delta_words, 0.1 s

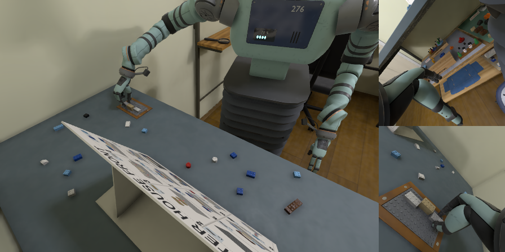R -298 468 663, 0 100 -1, -65 0 -76, 5, tips 13 26 104, 13 49 106, 5 38 53. L 472 645 453, 0 100 0, 40 0 92, 81, tips 13 10 103, 18 -89 104, 3 -90 105. Base. Camera 1286, -3 68 73, 100 4 0

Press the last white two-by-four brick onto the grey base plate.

R right 4 down 1 near 2 ccw 1 close 5t501513496i502486495m500500500 L right 0 tipaway 0 B500500500
